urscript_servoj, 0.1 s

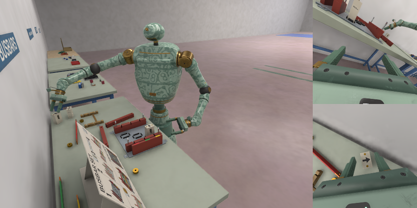R joints 58 62 -57 50 -101 52 -39, 580 -608 956, 60 2 -80, 3 -100 0, 55. L joints -18 31 -11 87 -55 59 -124, 327 206 826, 58 -81 -7, -76 -57 33, 110. Torso joints 390. Base. Camera 1362 511 1532, -84 -33 -43, -36 93 -2
servoj([1.0062, 1.0885, -0.9915, 0.8763, -1.7641, 0.9050, -0.6765]) # right
rq_move(127) # right
servoj([-0.3105, 0.5465, -0.1965, 1.5158, -0.9652, 1.0244, -2.1666]) # left
rq_move(0) # left
set_torso([0.390])
set_base([0.000, 0.000, 0.0000])

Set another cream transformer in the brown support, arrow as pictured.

servoj([0.9819, 1.0450, -0.9749, 0.8019, -1.7208, 0.8821, -0.7541]) # right
set_base([0.000, 0.000, 0.0002])
